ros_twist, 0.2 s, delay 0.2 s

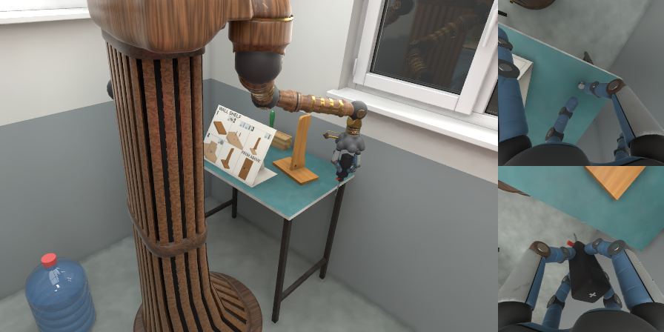R 716 -63 151, 0 0 -100, 99 -10 0, 34, tips 0 -28 176, 30 -8 178, 13 26 176, -22 9 175. L 265 714 56, 0 0 -100, -99 13 0, 24, tips 0 22 179, 146 0 158, 0 -21 178, -145 0 159. Base. Camera -438 -1005 964, 48 72 -50, 85 -53 5

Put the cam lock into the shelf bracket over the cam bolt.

right_twist: {linear: {x: 0.000, y: 0.000, z: 0.000}, angular: {x: 0.00, y: 0.00, z: 0.00}}
right_gripper: {position: 0.020}
right_thumb: {thumb_x: 0.000, thumb_y: 0.000, thumb_z: 0.000}
right_index: {index_x: 0.000, index_y: 0.000, index_z: 0.000}
right_middle: {middle_x: 0.000, middle_y: 0.000, middle_z: 0.000}
right_ring: {ring_x: 0.000, ring_y: 0.000, ring_z: 0.000}
left_twist: {linear: {x: 0.000, y: 0.001, z: -0.072}, angular: {x: 0.02, y: 0.01, z: 0.00}}
left_gripper: {position: 0.026}
left_thumb: {thumb_x: 0.000, thumb_y: 0.000, thumb_z: 0.000}
left_index: {index_x: 0.000, index_y: 0.000, index_z: 0.000}
left_middle: {middle_x: 0.000, middle_y: 0.000, middle_z: 0.000}
left_ring: {ring_x: -0.003, ring_y: 0.000, ring_z: -0.006}
cmd_vel: {linear: {x: 0.000, y: 0.000}, angular: {z: 0.00}}
